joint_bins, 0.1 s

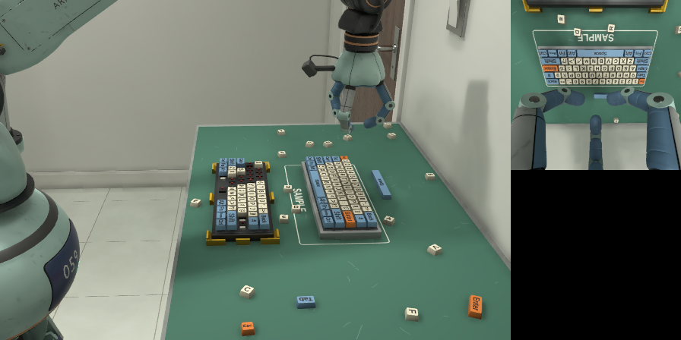R joints -19 46 65 -1 65 -41, 598 208 162, 0 1 -100, 50 87 0, 36, tips 0 -26 133, 23 13 133, -23 13 133. Torso joints 318. Base. Camera 380 -753 540, 3 90 -43, 100 -3 0

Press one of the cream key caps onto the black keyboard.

128 128 128 128 128 128 65 128 128 128 128 128 128 128 128 128 128 128 128 128
